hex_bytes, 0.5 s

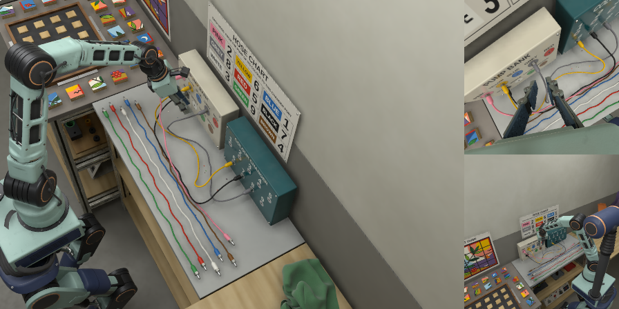R -74 1355 1104, 41 91 9, 19 1 -98, 24. Base. Camera 1543, 5 83 56, 100 -6 0

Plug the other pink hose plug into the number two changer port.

8F6E0F8706A9804AEAD42800800800
